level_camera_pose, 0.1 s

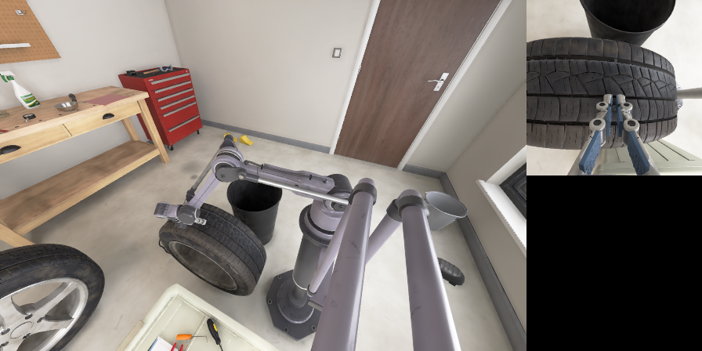R -298 714 504, 29 87 41, 91 -12 -39, 5. Camera 1396, 0 64 76, 100 0 0
R426679376529587541591488461005

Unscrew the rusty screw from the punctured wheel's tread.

R425681376525587542594489467000
